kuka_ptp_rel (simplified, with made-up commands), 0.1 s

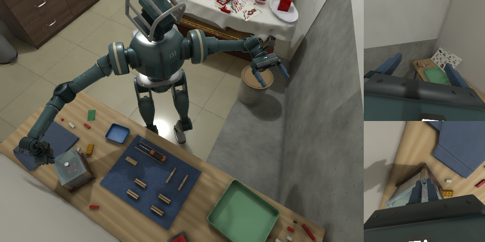R joints 51 70 -37 50 -109 93 65, 413 -666 143, 0 0 -100, -100 3 0, 15. L joints -14 77 57 128 56 -64 -143, 441 451 523, 98 16 -13, 16 -99 1, 110. Torso joints 410. Base. Camera 965 -102 1308, -47 12 -88, 23 97 1

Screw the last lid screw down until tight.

R: PTP_REL {A1 0.04, A2 -0.02, A3 -0.05, A4 -0.04, A5 -0.01, A6 0.04, A7 -0.76}
